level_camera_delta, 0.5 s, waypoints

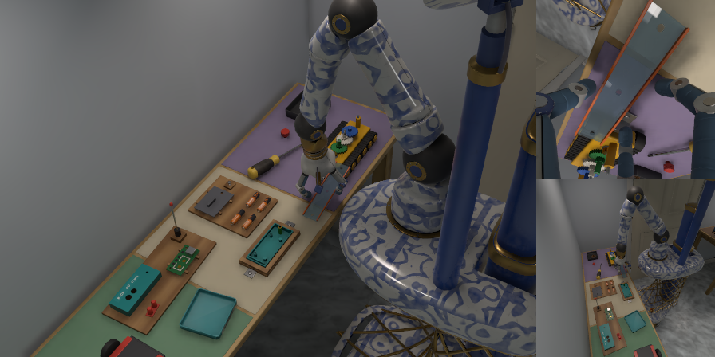R 67 1299 1277, 12 98 18, -85 1 53, 74, tips 0 -45 146, 39 22 146, -39 22 147. Base. Camera 2102, -4 70 71, 100 6 0

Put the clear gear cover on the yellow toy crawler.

R501511500500500500493t500506500i495497500m505497500 B500500500
